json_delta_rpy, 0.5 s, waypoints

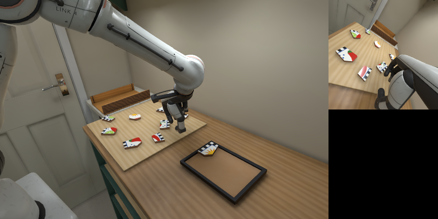R 627 -93 55, 5 -1 -100, 52 86 2, 28, tips 23 32 154, 23 101 157, 9 62 105, -14 58 93, -30 56 84. Base. Camera 114 -495 455, 68 59 -44, 61 -78 -11

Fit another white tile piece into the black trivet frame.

{"arm": {"position": {"x": 19.6, "y": 204.1, "z": -1.3}, "rotation": {"roll": 1.8, "pitch": 1.1, "yaw": -33.5}, "thumb": {"thumb_x": 0.0, "thumb_y": -0.5, "thumb_z": 0.5}, "middle": {"middle_x": 0.0, "middle_y": -0.1, "middle_z": 0.5}, "ring": {"ring_x": 0.0, "ring_y": -0.9, "ring_z": 0.8}, "little": {"little_x": 0.6, "little_y": 0.3, "little_z": 0.3}}, "base": {"forward": -0.1, "left": -0.2, "turn_left": 0.0}}
